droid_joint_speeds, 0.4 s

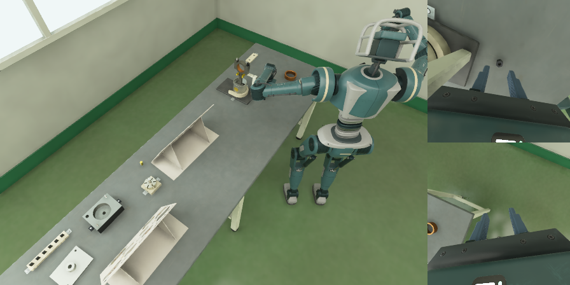R joints 88 44 -66 66 -108 89 19, 636 -350 328, 37 1 -93, 0 -100 -1, 44. L joints 10 76 -27 108 -109 78 0, 361 425 68, 2 0 -100, -40 -92 -1, 40. Torso joints 446. Base. Camera -1045 747 1409, 59 2 -81, 2 -100 -1

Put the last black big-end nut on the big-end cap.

[0.00, 0.00, 0.00, 0.00, 0.00, 0.00, 0.00, 0.60, -0.03, -0.18, -0.11, -0.17, -0.18, -0.12, -0.07, 0.64, 0.000, 0.000, 0.000, 0.000]
